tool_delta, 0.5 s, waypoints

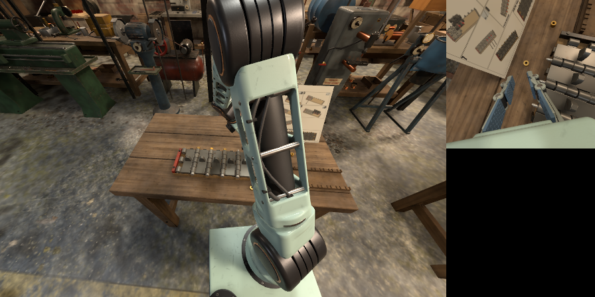R 129 542 532, 46 86 24, 48 -1 -88, 34. Base. Camera 640, 0 77 64, 100 0 0

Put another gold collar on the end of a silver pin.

R551520537461526550500 B500500500
